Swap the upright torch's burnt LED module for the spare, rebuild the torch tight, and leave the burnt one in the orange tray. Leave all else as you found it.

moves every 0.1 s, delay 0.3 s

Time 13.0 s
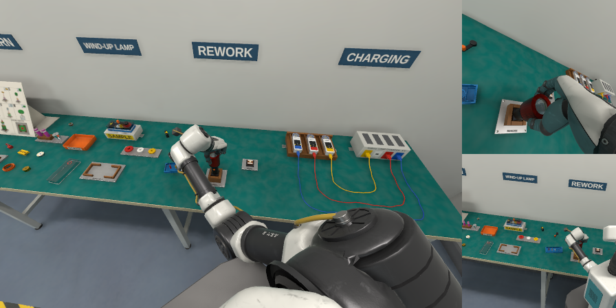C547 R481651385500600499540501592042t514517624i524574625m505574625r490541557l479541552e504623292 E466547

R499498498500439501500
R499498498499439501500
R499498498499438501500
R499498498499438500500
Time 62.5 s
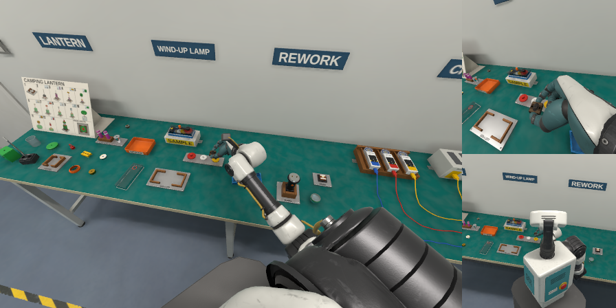C548 R482643384427568510511497599012t516527624i515565625m507544566r490542559l479541553e552630282 E466547

B556552510
B555551510
B556551510
B554549509
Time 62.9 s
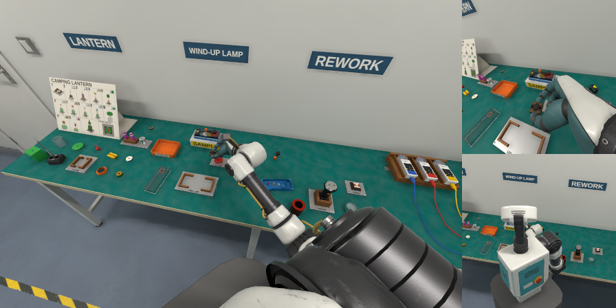C548 R482643384428568510511497599012t515527624i515565625m507544566r490542559l479541553e552630282 E466547

B553548509
B551547509
B550545509
B547543508
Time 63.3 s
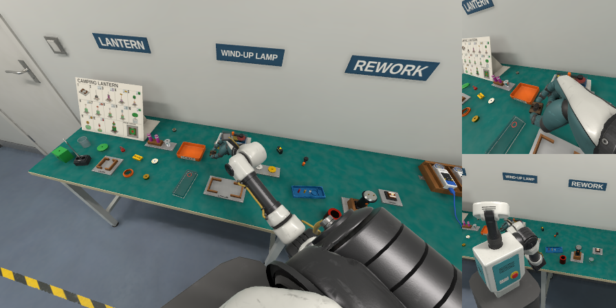C547 R482643384428568510511497599012t515527624i515565625m507544566r490542559l479541553e548630283 E466547

B545541508
B542538507
B539535507
R501498498 B535533506
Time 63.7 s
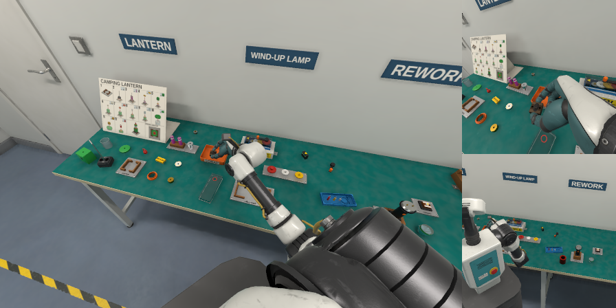C548 R482644384428568510511497599012t515527624i515565625m507544566r490542559l479541553e552630282 E466547

B531529506
B528525505
B525522504
B521519503
